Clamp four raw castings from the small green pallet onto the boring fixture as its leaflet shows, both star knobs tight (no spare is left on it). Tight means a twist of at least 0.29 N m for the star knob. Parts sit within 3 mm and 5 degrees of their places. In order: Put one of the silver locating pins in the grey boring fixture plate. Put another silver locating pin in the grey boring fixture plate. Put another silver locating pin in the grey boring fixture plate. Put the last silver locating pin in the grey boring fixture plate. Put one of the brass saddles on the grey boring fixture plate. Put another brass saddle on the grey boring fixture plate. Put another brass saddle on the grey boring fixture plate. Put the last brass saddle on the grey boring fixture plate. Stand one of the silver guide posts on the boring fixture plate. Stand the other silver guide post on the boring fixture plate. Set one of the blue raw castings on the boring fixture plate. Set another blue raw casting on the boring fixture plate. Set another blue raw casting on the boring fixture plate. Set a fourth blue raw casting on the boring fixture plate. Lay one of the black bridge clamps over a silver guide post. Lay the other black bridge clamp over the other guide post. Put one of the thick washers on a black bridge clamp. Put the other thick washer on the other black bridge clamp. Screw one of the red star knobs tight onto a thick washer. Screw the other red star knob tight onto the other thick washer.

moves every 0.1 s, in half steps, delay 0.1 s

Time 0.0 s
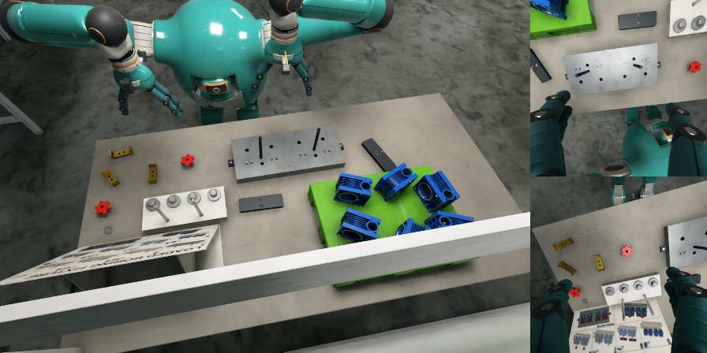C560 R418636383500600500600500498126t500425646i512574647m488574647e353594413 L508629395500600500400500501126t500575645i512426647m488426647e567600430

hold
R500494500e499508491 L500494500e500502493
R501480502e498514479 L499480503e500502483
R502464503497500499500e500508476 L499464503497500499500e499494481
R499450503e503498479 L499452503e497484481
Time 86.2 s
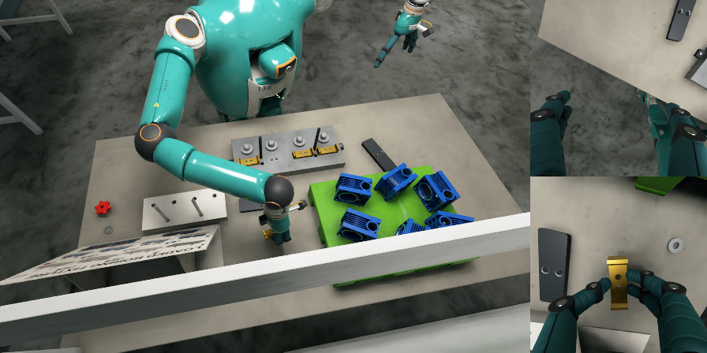C560 R502688318500600498540498408019t500482645i512518646m488517646e434624346 L607649457501600500417501444126t500575645i512426647m488426647e605589531

R506492602502510499500e484492501
R507492604502510499500e493496500
R506492602503510501500
R506494602501510502500
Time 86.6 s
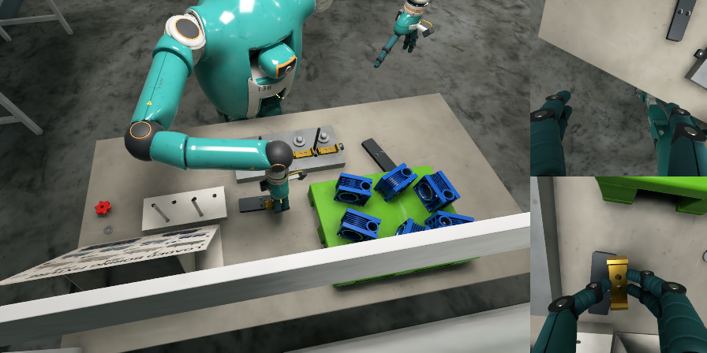C560 R503687340500600498532498405019t500482645i512518646m488517646e429623346 L607649457501600500417501444126t500575645i512426647m488426647e605589531

R507494604501510502500
R506496602503510501500
R505500600502510499500
R507504599502512499500
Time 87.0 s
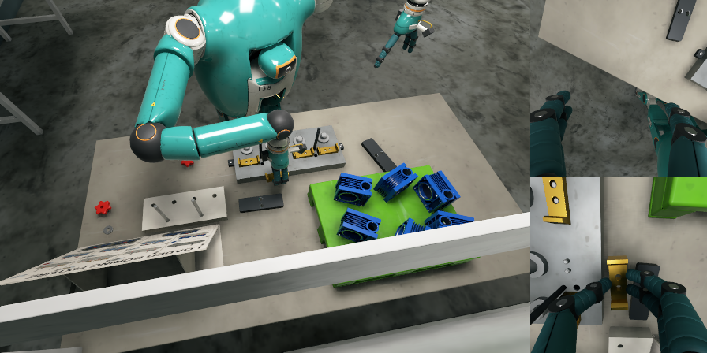C560 R504686362499600499525499403019t500482645i512518646m488517646e433624346 L607649457501600500417501444126t500575645i512426647m488426647e605589531

R504510584503510501500
R503516561501506502500
R502514535501504502500
hold
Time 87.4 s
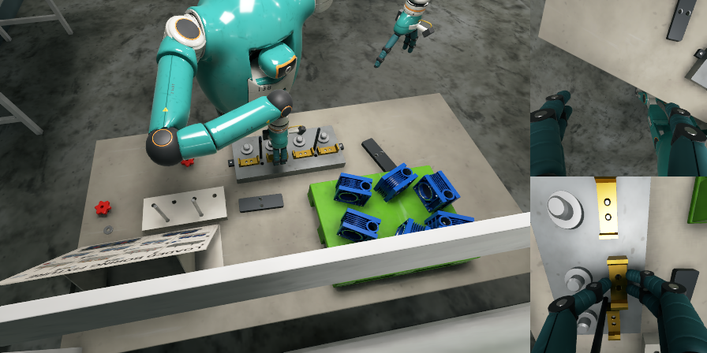C560 R505688380499600499519499402019t500482645i512518646m488517646e440629346 L607649457501600500417501444126t500575645i512426647m488426647e605589531

R500500500502500499500
hold
R500500500
R494502499
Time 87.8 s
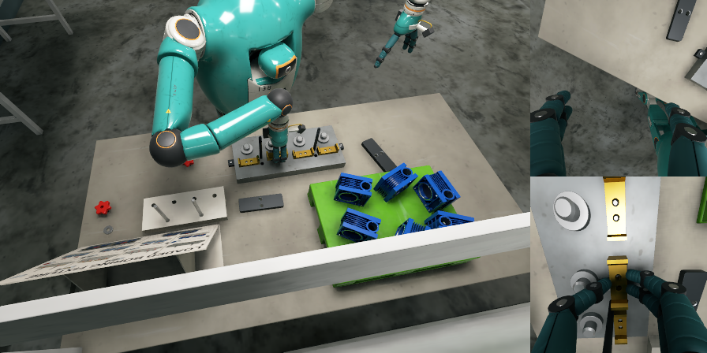C560 R505689382499600499518500402019t500482645i512518646m488517646e441630346 L607649457501600500417501444126t500575645i512426647m488426647e605589531

R484506498
R484508498
R493508500
R499506498
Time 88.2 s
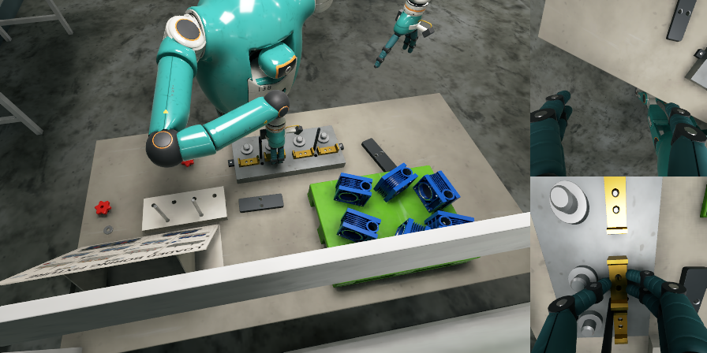C560 R502690381499600499518500402019t500482645i512518646m488517646e438631346 L607649457501600500417501444126t500575645i512426647m488426647e605589531

R500506500
R500510500
R500514500
R500512500
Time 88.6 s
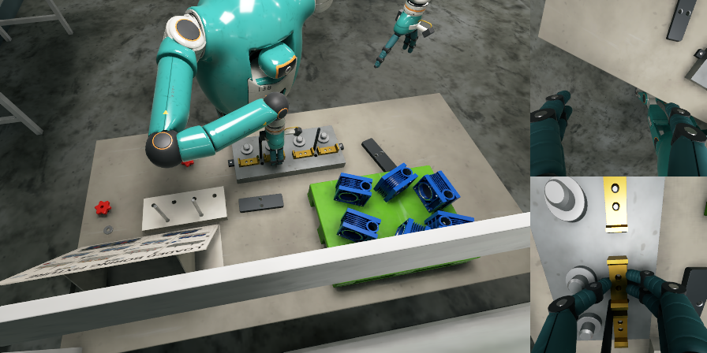C560 R502692381499600499518500402019t500482645i512518646m488517646e438632346 L607649457501600500417501444126t500575645i512426647m488426647e605589531

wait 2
Rt500509497i500493498m500492498
Rt500502499i500498499m500498499
Rt500499500i500501500m500501500
Rt500498500i500502500m500503500
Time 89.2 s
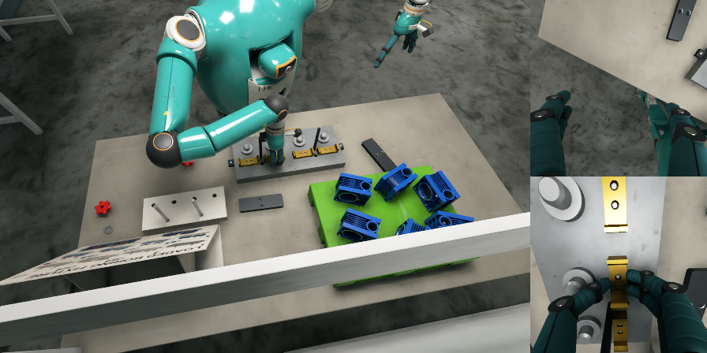C560 R502693381499600499518499402019t500481645i512518646m488517646e438632347 L607649457501600500417501444126t500575645i512426647m488426647e605589531

Rt500497500i500504500m500504500
R500502500t500497500
Rt500497500m500503500
R500498500t500497500i500503500m500503500e502492499
R498484501m500503501e503484498
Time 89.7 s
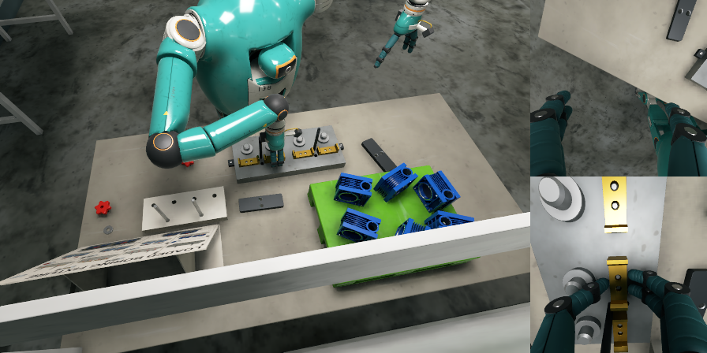C560 R503693381499600499518500402026t500478644i512521646m488521646e438632347 L607649457501600500417501444126t500575645i512426647m488426647e605589531

R498468501e502478496
R500456500t500499501i500501501e502474496
R500454500
R500470500
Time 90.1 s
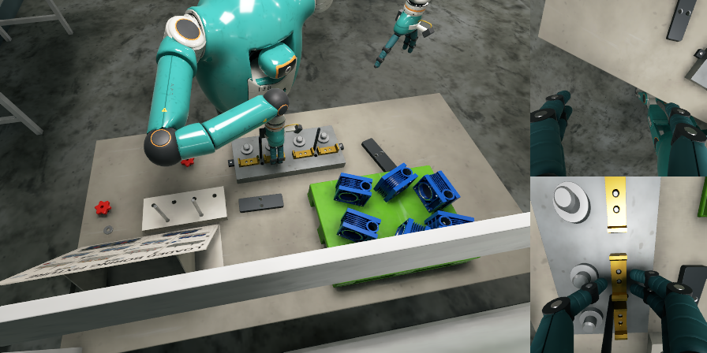C560 R502687381499600499518499402030t500476645i512523646m488523647e438628346 L607649457501600500417501444126t500575645i512426647m488426647e605589531

hold
hold
hold
Rt500497501i500503501m500503501
Rt500485504i500514503m500515503
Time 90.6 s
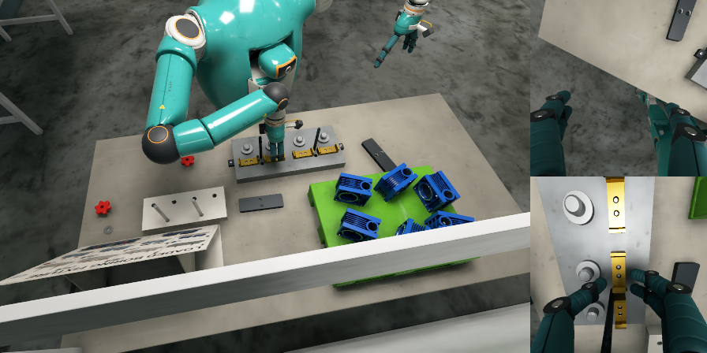C560 R502683381499600499518500402031t500475645i512524647m488524647e438626346 L607649457501600500417501444126t500575645i512426647m488426647e605589531

Rt500470505i500532504m500532504
Rt500458500i500538501m500538501
Rt500467497i500535497m500535497
Rt500480495i500522495m500522495
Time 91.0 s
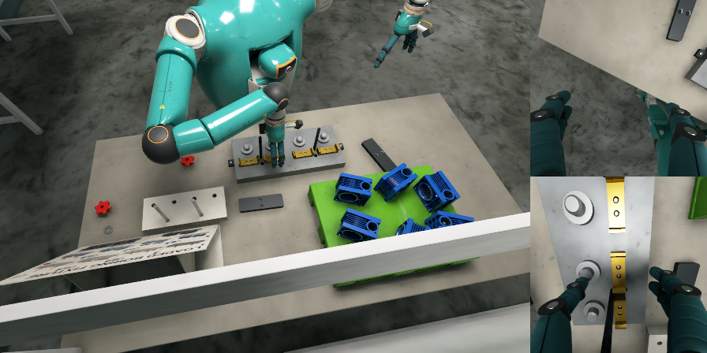C560 R502683381499600499518500402101t500440650i512558651m488558651e438626346 L607649457501600500417501444126t500575645i512426647m488426647e605589531

Rt500490497
hold
hold
R500478500500496500500t500511500i500492500m500492500
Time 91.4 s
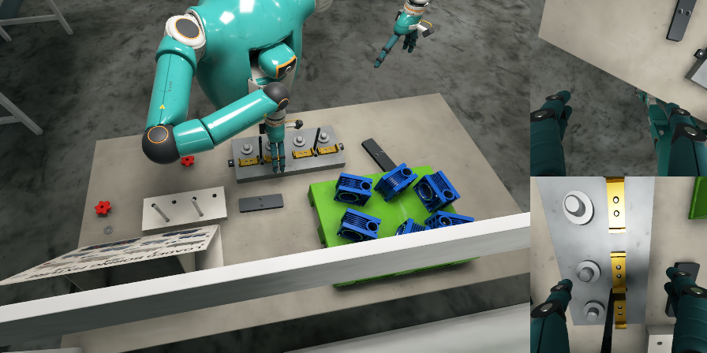C560 R502683381499600499518500402126t500425646i512574647m488573646e438626346 L607649457501600500417501444126t500575645i512426647m488426647e605589531

R499452498500490500500t500512500i500488500m500487500
R493426493500482500500t500510499i500489500m500488500
R483410490500478500500t500507499i500489500m500489500
R472404483498476501500t500506500i500489500m500488500
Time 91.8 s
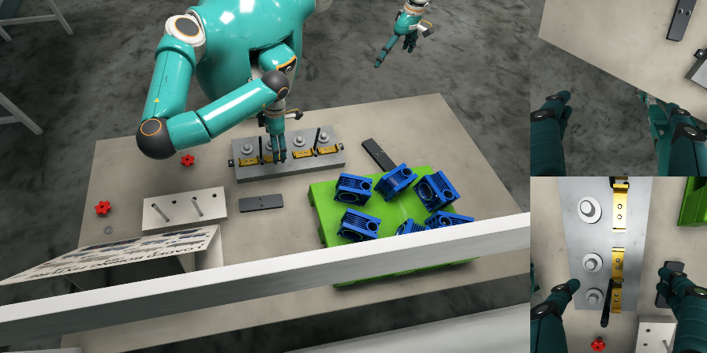C560 R501671380499600499528499404106t500437646i512561647m488560647e437620345 L607649457501600500417501444126t500575645i512426647m488426647e605589531

R459410475499476503500t500506500i500489500m500488500
R445424465501476502500t500506500i500489500m500489500
R433438454500476500500t500507500i500489497m500488494
R421456447500474500500t500508499i500489492m500488489
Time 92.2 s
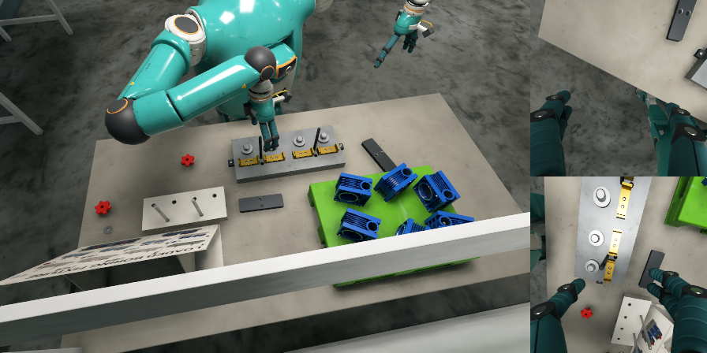C560 R491653374499600499544499410085t500445646i512548647m488546647e427608346 L607649457501600500417501444126t500575645i512426647m488426647e605589531

R414472444501474502500t500509499i500488486m500487485
R411490444501476502500t500509496i500488487m500489489
R412502441499476503500t500509493i500489491m500490494
R412510441498474501500t500509490i500489497m500490499
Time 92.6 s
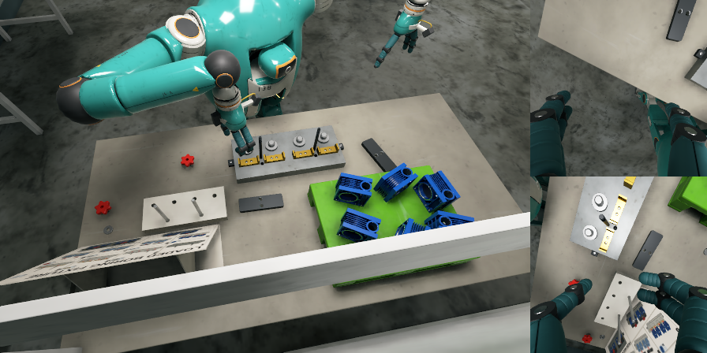C560 R473648362499600500560500420057t500456643i512531633m488530631e403602356 L607649457501600500417501444126t500575645i512426647m488426647e605589531

R412514441500474500500t500512488i500494499m500495500
R413520443500474500500t500511491i500495500m500495500
R413522443498474501500t500508495i500495500
R413524443498476501500t500506498i500496500m500497500
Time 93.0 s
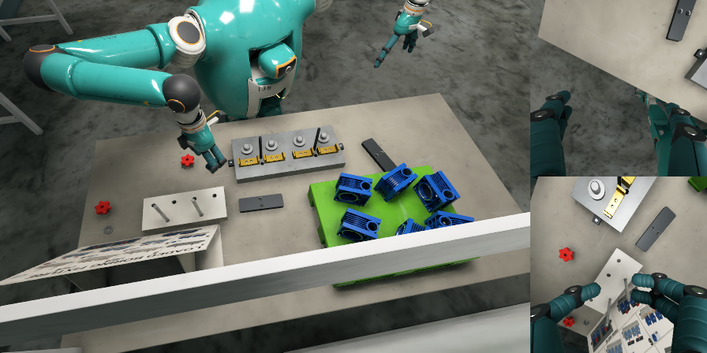C560 R454651350500600500574500433035t500470630i512523631m488522631e385594371 L607649457501600500417501444126t500575645i512426647m488426647e605589531

R415526442498476501500t500505500
R413528443498474501500t500504500
R414528444500474500500t500505499i500498499m500498499
R418532447500474500500t500503500i500500499m500500499
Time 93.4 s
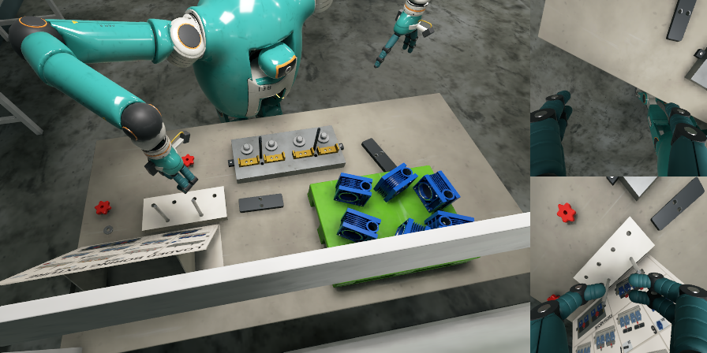C560 R435657337500600500585500448027t500476630i512520631m488520631e379586382 L607649457501600500417501444126t500575645i512426647m488426647e605589531

R422536449498476501500t500502499i500498499m500498499
R439536459498480501500t500501500i500501500m500501500
R459534475498486501500
R481522489499492503500i500501501
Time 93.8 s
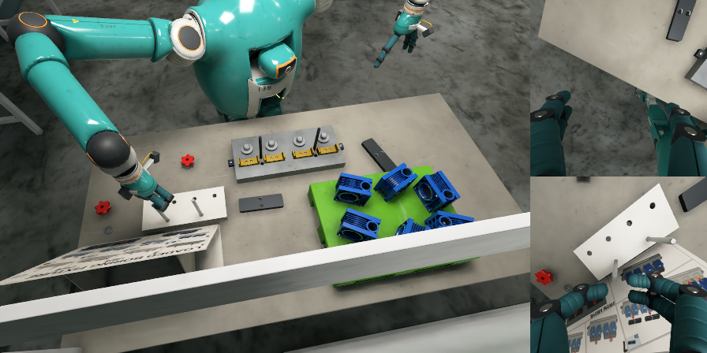C560 R421664327500600500593500462024t500478629i512519630m488519630e378585384 L607649457501600500417501444126t500575645i512426647m488426647e605589531

R495508496
hold
hold
hold
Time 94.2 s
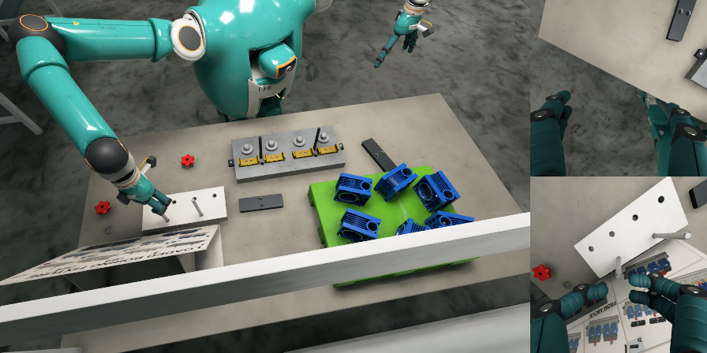C560 R419666326499600500593501465024t500479629i512520631m488520630e379586383 L607649457501600500417501444126t500575645i512426647m488426647e605589531

hold
R502518499501500497500
R502536499
R500542500
R500536500
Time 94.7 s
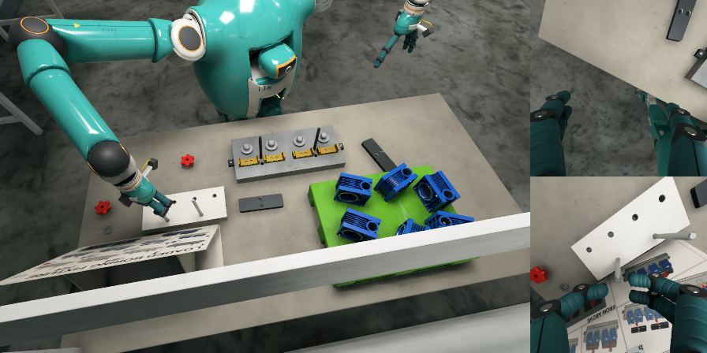C560 R419670326500600500593500464024t500479629i512520631m488520630e379587382 L607649457501600500417501444126t500575645i512426647m488426647e605589531

R500522500
hold
hold
Rt500504500i500496500m500496500
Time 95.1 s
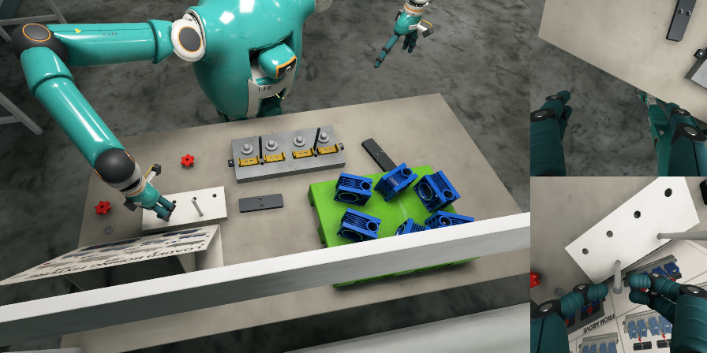C560 R419675326500600500593500464024t500479629i512520631m488520630e379588381 L607649457501600500417501444126t500575645i512426647m488426647e605589531

Rt500505500i500495500
Ri500495500m500495501
Rt500503500i500495499m500495500
Rt500503500i500495500m500495500
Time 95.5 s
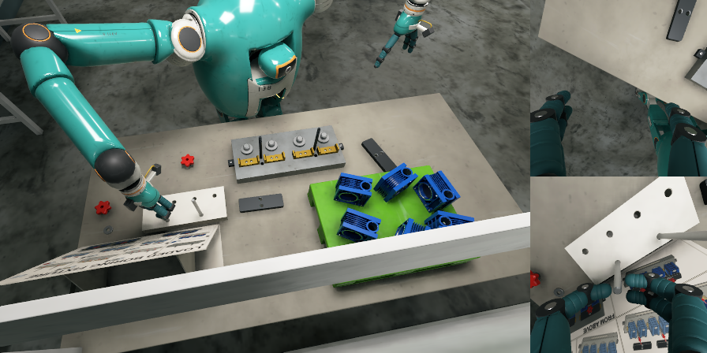C560 R419675326500600500593500465015t500483629i512515631m488516631e379588381 L607649457501600500417501444126t500575645i512426647m488426647e605589531

Rt500503500i500495500m500495500
Rt500503500i500495500m500495500
Rt500504500i500495500m500495500
Rt500504500i500495500m500495500
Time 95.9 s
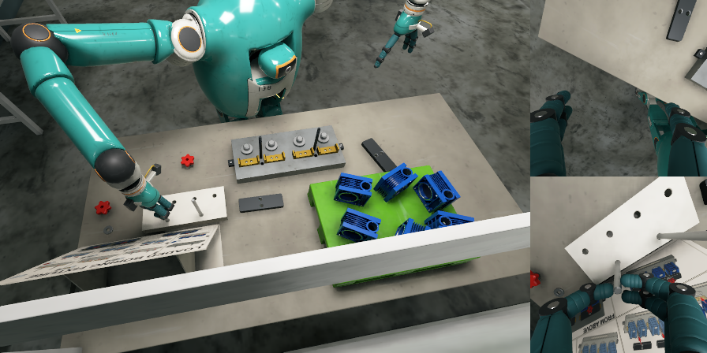C560 R419675326500600500593500465006t500486629i512510631m488510631e379588381 L607649457501600500417501444126t500575645i512426647m488426647e605589531

Rt500499500i500500499m500495500
Rt500501498i500498498m500499499
Rt500504497i500495497m500498498
Rt500507496i500493497m500497497
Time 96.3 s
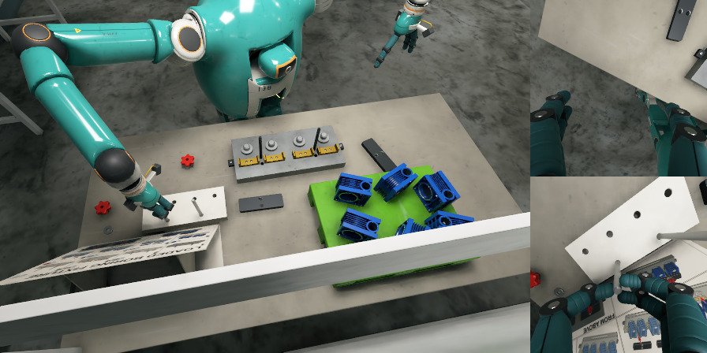C560 R419675326500600500593500464003t500487629i512509631m488506630e379588381 L607649457501600500417501444126t500575645i512426647m488426647e605589531

hold
Rt500507496i500492496m500497498
Rt500507496
Ri500491496m500498500
R500498500t500507496
R500482500
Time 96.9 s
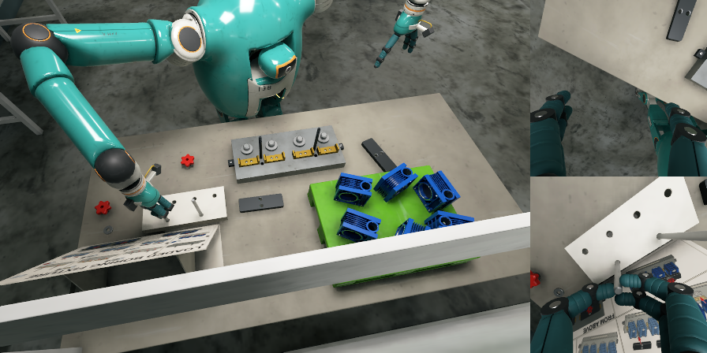C560 R419675326500600500593500465000t500489629i512509631m488502627e379588381 L607649457501600500417501444126t500575645i512426647m488426647e605589531

R500464500
R500454500t500508496i500489495m500499500
R501448502e493496512
R518442512e493496512
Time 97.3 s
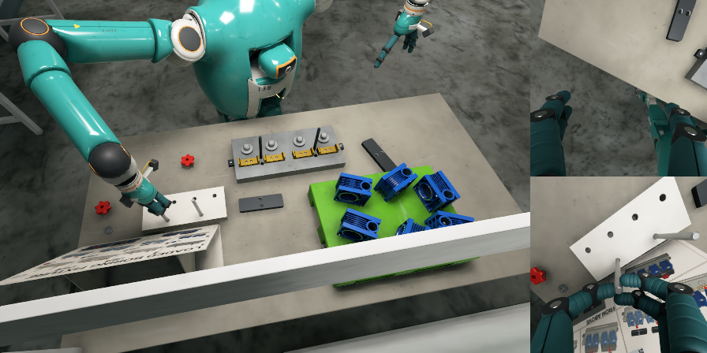C560 R419669326500600500593500464000t500489629i512510632m488501628e379586383 L607649457501600500417501444126t500575645i512426647m488426647e605589531

R537442523e498492508
R559456537
R577472547
R586484553
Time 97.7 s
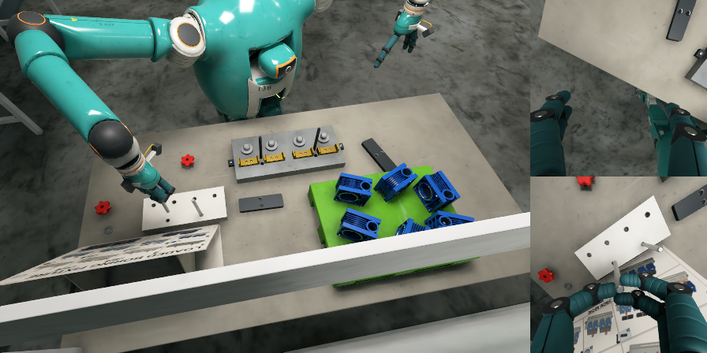C560 R427657331500600500593500464000t500490630i512510633m488501628e378585385 L607649457501600500417501444126t500575645i512426647m488426647e605589531

R587492554t500507496i500488493
R587500554
R587504554
R589506553
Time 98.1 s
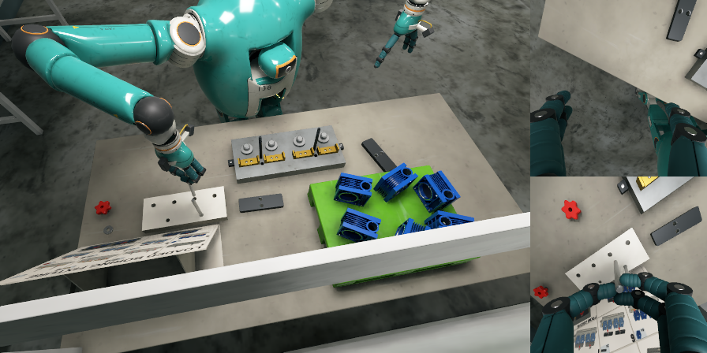C560 R445656343499600499594500465000t500490630i512510633m488501628e381590378 L607649457501600500417501444126t500575645i512426647m488426647e605589531

R588508552
R587510554
R587512554
R587512554e583544434
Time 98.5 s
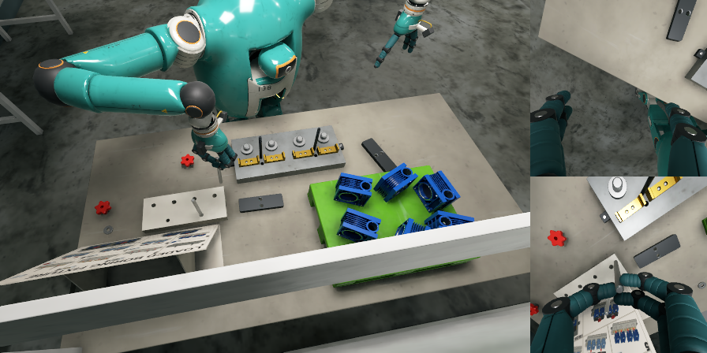C560 R464657354499600499594500465000t500490630i512510633m488501628e391600364 L607649457501600500417501444126t500575645i512426647m488426647e605589531

R586514553
R585518551
R580522550
R563524540
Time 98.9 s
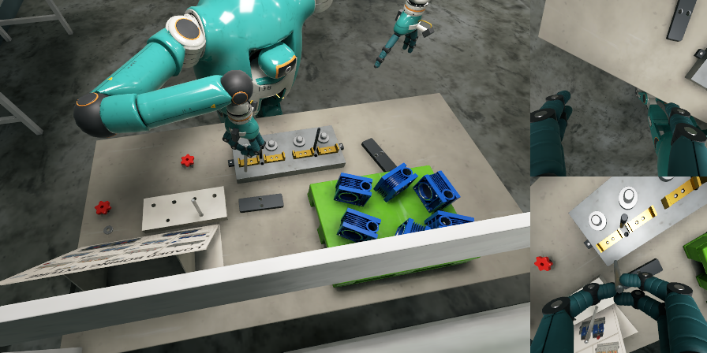C560 R483661366499600499594500465000t500490630i512510632m488501628e411610351 L607649457501600500417501444126t500575645i512426647m488426647e605589531

R542524527
R522516514
hold
Rt500506496i500488491
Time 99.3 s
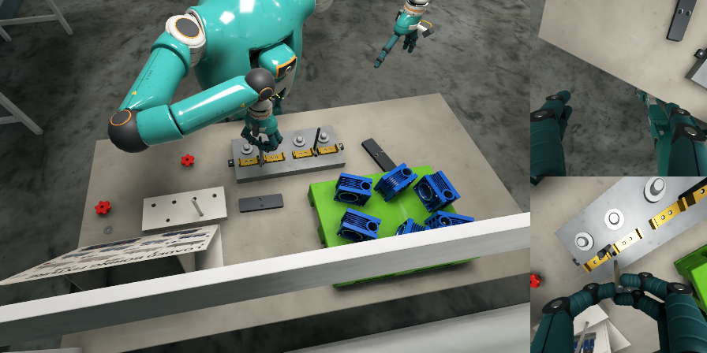C560 R493665372499600499594501465000t500490630i512510633m488501628e424615347 L607649457501600500417501444126t500575645i512426647m488426647e605589531

hold
R499500503
R503504515
R505510525
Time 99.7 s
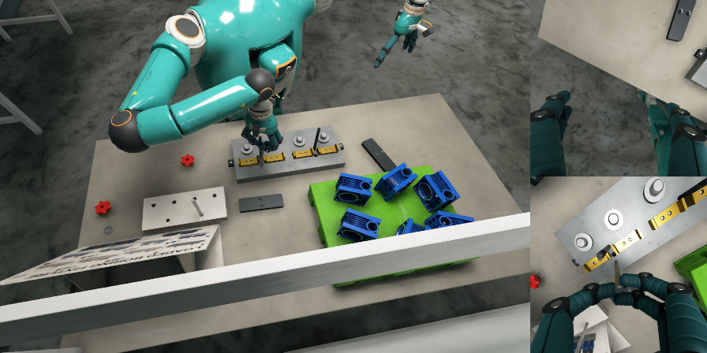C560 R493666372500600499593500465000t500489630i512509632m488501628e424616347 L607649457501600500417501444126t500575645i512426647m488426647e605589531

R503510522
R502508511
R499506503
R500508500
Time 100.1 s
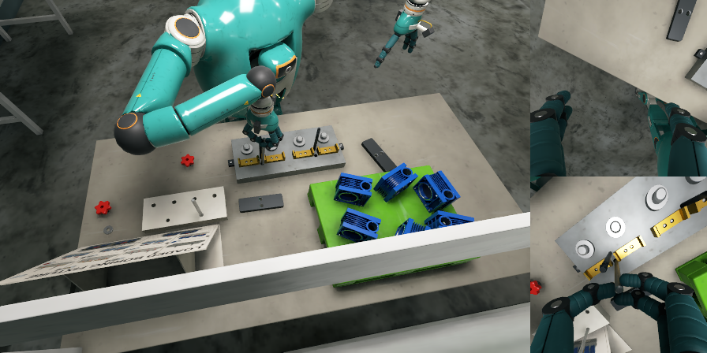C560 R494668376500600499594500465000t500489630i512509632m488501628e427617346 L607649457501600500417501444126t500575645i512426647m488426647e605589531

R497514499
R493522500
R489528498
R489528498
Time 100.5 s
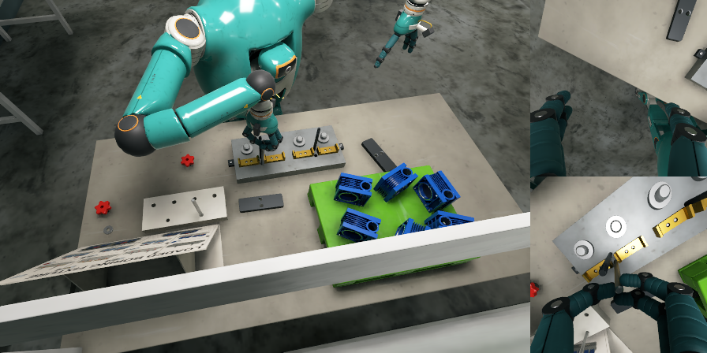C560 R493671376500600499594500465000t500489630i512509632m488501628e426619346 L607649457501600500417501444126t500575645i512426647m488426647e605589531

R494518499
hold
hold
Rt500505498i500491495
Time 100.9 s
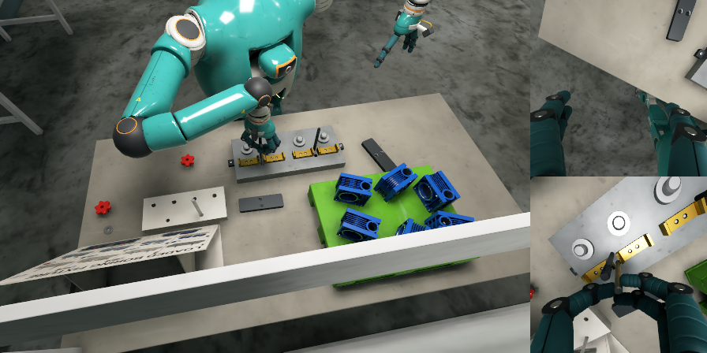C560 R492675376500600499594500465000t500489630i512509631m488501628e424621347 L607649457501600500417501444126t500575645i512426647m488426647e605589531

Rt500502499i500497498
Rt500499500i500501500m500501500
Rt500498500i500502500m500502500
Rt500496500i500503500m500504500
Rt500495500i500505500m500505500
Rt500491500i500509500m500515502
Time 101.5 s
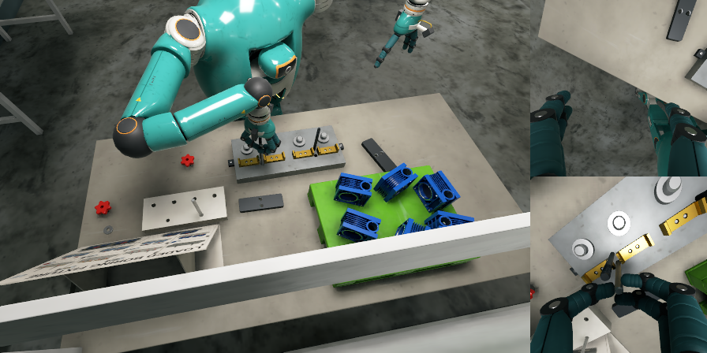C560 R492675376500600499594500465003t500487630i512511632m488502628e424621347 L607649457501600500417501444126t500575645i512426647m488426647e605589531

Rt500494499i500507499m500514502
Ri500504499m500511502
hold
Rm500503501
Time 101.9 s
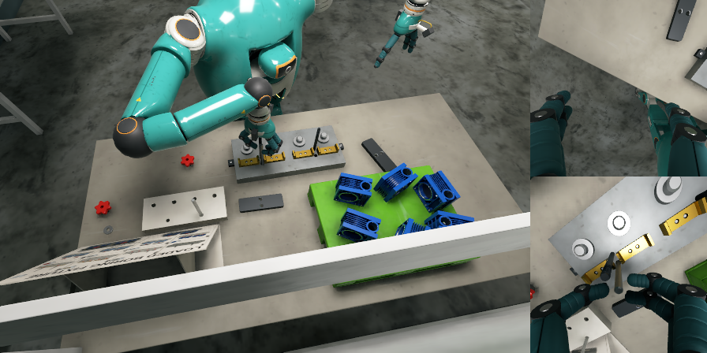C560 R492675376499600499594500465021t500480629i512519631m488516630e424621347 L607649457501600500417501444126t500575645i512426647m488426647e605589531

hold
hold
hold
R500478500
R496452498i500501500m500501500
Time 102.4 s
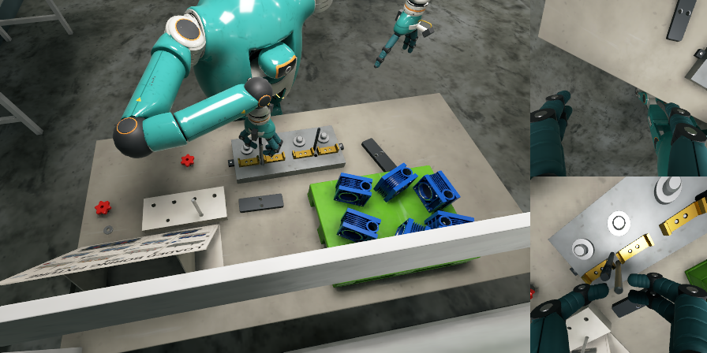C560 R492675376500600499594500465022t500479629i512519631m488519631e424621347 L607649457501600500417501444126t500575645i512426647m488426647e605589531

R488426489
R475416478
R455430455
R436456437
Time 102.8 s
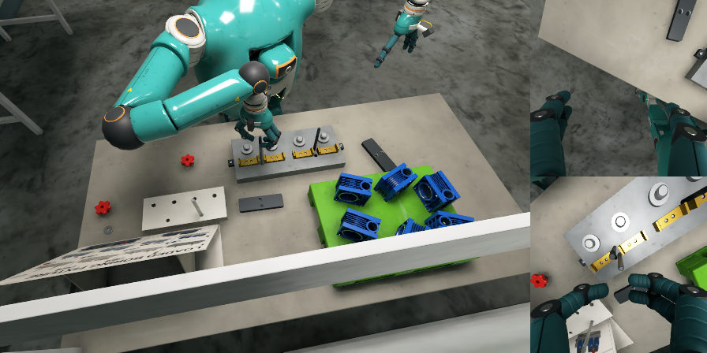C560 R489660374500600499594500465023t500479629i512520631m488520631e420612347 L607649457501600500417501444126t500575645i512426647m488426647e605589531

R425480428
R422498424
R422510424
R422516424
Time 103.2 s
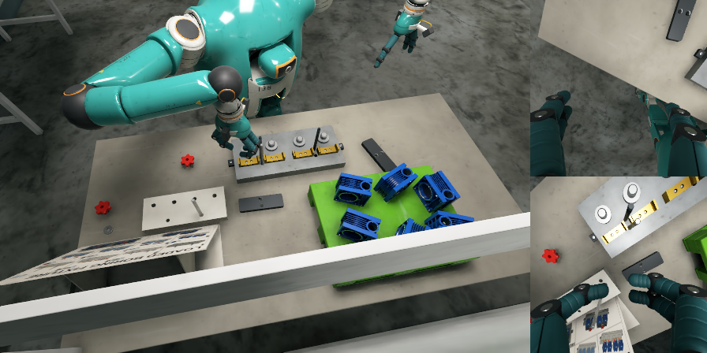C560 R474655359500600500594500465023t500479629i512520631m488520631e400605356 L607649457501600500417501444126t500575645i512426647m488426647e605589531

R422520424
R424524426
R425528428
R430532432
